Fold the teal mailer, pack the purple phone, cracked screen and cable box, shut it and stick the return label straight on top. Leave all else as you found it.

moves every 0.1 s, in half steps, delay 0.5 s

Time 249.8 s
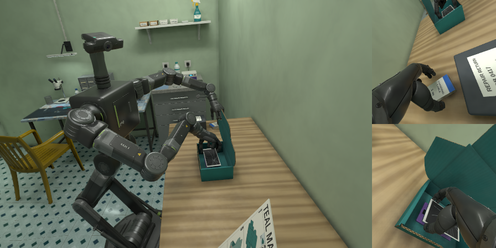C526 R520664487501600500600499506064t516506625i523585625m507586625r490543556l478541551e458631416 L540667584500600499460501592075t515499624i524408626m506408625r490460566l479461560e462588607

hold
Rt500519499
Rt500510500i500495500m500495500 Lt500493500i500504500m500506500
Rt501500500i500499500m500499500 L499498499t500487500i500510500m500511500
Rt500499500i500501500m500501500 Lt500487500i500511500m500512500
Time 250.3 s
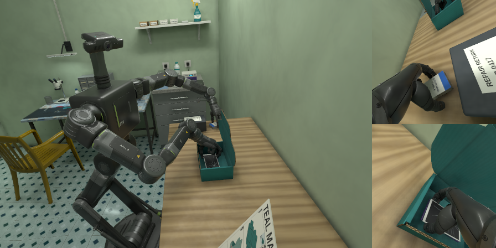C526 R520671487502600500600498505064t516506625i523585625m507585625r490543556l478541551e456634416 L539673585500600499460501592075t515499624i524408626m506408625r490460566l479461560e464590606

Rt500499500i500502500m500502500 Lt500488500i500511500m500512500
R499500499t500499500i500503500m500503500 Lt500491500i500511500m500507500
Rt500498500i500503500m500504500 Lt500495500i500501500m500502500l500500499
R499500499t499494500i500508500m500510501r500500503l500499503 Lt501487498i499502499m500504498r500500497l500500497
Rt499495500m500511501r500499503 Lt501481497i499505499m500507498l501500497
Rt499497500m500506500r500498507l501498506 Lr500500497
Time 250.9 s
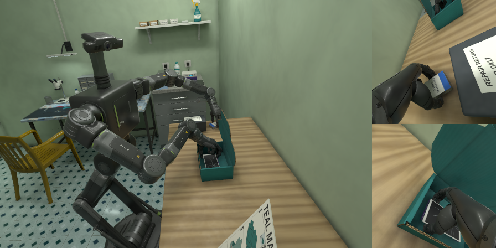C526 R519671487502600500600498505067t516504624i524586625m506586625r490543556l478541551e456634416 L539673585501600499460501592055t515488624i524417626m506418625r490460566l479461560e464590605

Ri500501500m500500499r500499504l501499503 Lt501481497i500511499m499512498r500500497l501499498
Rt500501500m500498500 Ll501500498
Rr500500502l500500502 Lr500500497l500500498
Lr500500497l500500498
Rr500500502
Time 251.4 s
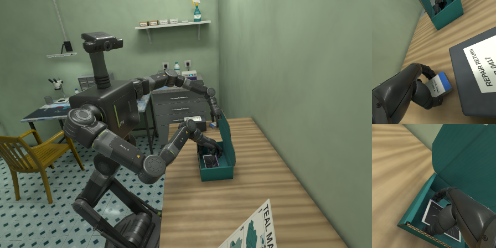C526 R519672487502600500600498505081t515499624i524594626m506595625r490542558l478541553e456634416 L539673585501600499460501592050t515485624i523419625m507420625r490460564l479461557e464590606

Rr500500502l501500502 Li499509499r500499498l500499498
hold
hold
Rr500499501 Lr500499498l500499498
hold
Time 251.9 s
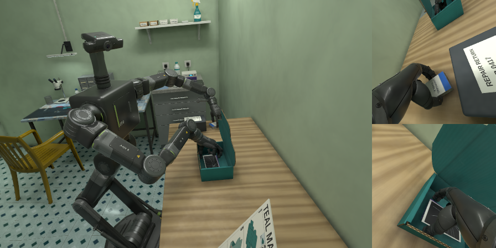C526 R519671487502600500600498506081t515499624i524595626m506595625r490541564l478539558e456634416 L540673585501600499460501592049t515485624i524421626m506421626r490460559l479460554e464590606

hold
Lr499498499
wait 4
R497498497 L497496494
hold
hold
hold
R499460499 L496480499
R497422497t500503500i500498500m500497500 L496460499
R498406493t500508500i500492500m500492500 L496436496
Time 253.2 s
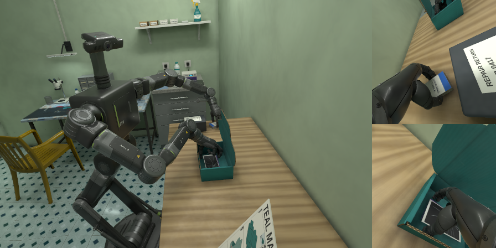C526 R519671487502600500600498506081t515499624i524595626m506595625r490540566l479539559e456634416 L539673584501600499460501592049t515485624i523420626m506421626r490457556l478458551e464590606

R496418485500496500500t500512500i500489500m500488500 L493422487500498500500
R495442470499484501500t500511500i500489500m500488500e512470467 L485424466500492500500t500481497
R495464456499470501500t500511500i500489500m500488500 L476434441500486500500
R495482445500462500500t500510500i500488500m500488500 L468446421500480500500
R492490439501460501500t500509500i500488500m500488500 L463452411500478500500
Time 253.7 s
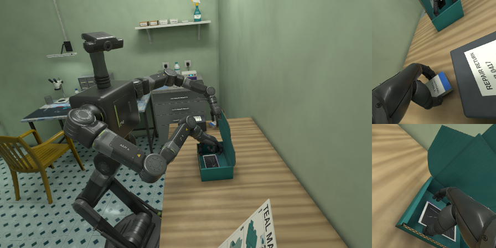C526 R520664487502600500600498506080t515500624i524594626m506594625r490540566l479539559e457632416 L539670584501600499460501592049t515485624i523420626m506421626r490457556l478458551e463589607

R493494438501460501500t500509500i500489500m500495500 L460456406499478501500
R493494438500460500500t500508500i500494500m500495500 L462456404497478500500
R495494439500462500500t500501499i500498499 L462458407497476500500
R493494438500462500500t500507498i500495498m500493498r500501498l500500499 L462456407500476500500
R495492436500460500500t499500500i500499500m500499500r500501500l500499500 L462456407500476500500
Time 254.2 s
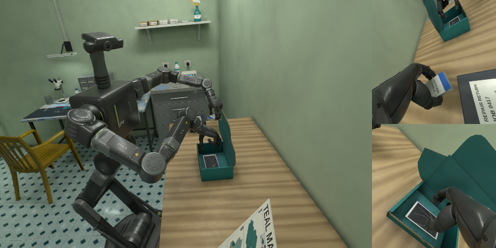C526 R519651479501600500597499523045t515516625i524577626m506576625r490540566l479539559e458626405 L535653574501600499452501588049t515485624i523420626m506421626r490457556l478458551e453586612

R495494436500460500500t500506499i500497500m500498499r500500499l500500499 L462456404499478501500
R495494436500460500500t501511498i499495500m500496499r500500497l500500498 L465460404499476501500
R495494439501462501500t500499500i500501500m500500501r500500501l500500501 L469466406500476500500e545480479
R493494438500460500500t500496501m500502501r500500502 L473476407500476500500e556474471
R495494439500460500500r500500502 L479484407499476501500e570468459
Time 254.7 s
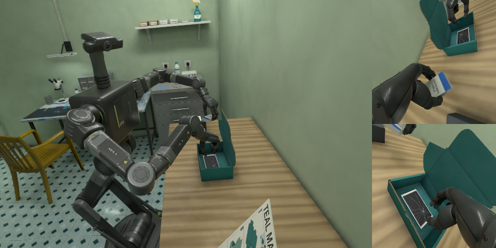C526 R517650464501600500584499554026t515525624i524566625m506566625r490540566l479539559e452624389 L526643551501600499436502577049t515485624i523421626m506421626r490457556l478458551e448586614

R493496438499460501500t500498501 L484496407499470501500
R495492436499460501500 L491504405500466500500
R495492436500460500500 L500516405500462500500
R493494438500460500500 L503526405500462500500
R493496438500462500500 L508532405499462499500
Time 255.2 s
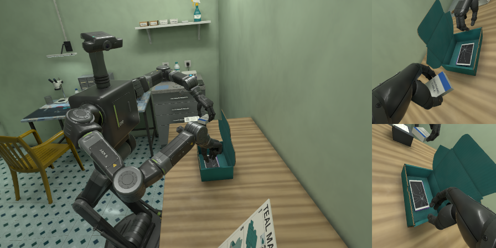C526 R516649448501600500560499580020t515529623i523564625m506565625r490540565l478539559e446619378 L518634527502600499422502563049t515485624i523421626m506421626r490457556l478458551e457582610

R493494441500464500500 L508536405499462499500e587500376
R494494463500476500500 L510536406500462500500
L510536406500462500500
R497498500 L510536406500462500500
L508534414499464499500
